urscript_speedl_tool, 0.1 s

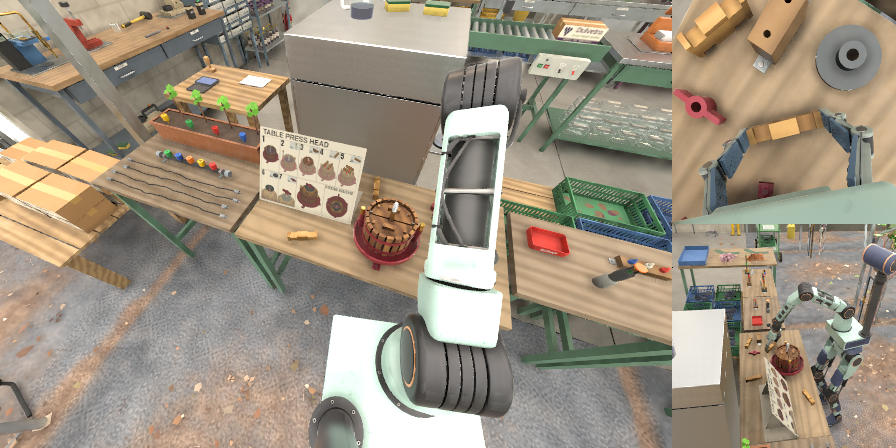R 425 732 456, 20 97 11, 47 0 -88, 113. Base. Camera 1540, 0 82 57, 100 0 0

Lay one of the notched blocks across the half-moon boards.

speedl(in_tool([0.000, 0.000, 0.000, 0.00, 0.00, 0.00]), a=5)
rq_move(64)
set_base([0.000, 0.000, 0.00])
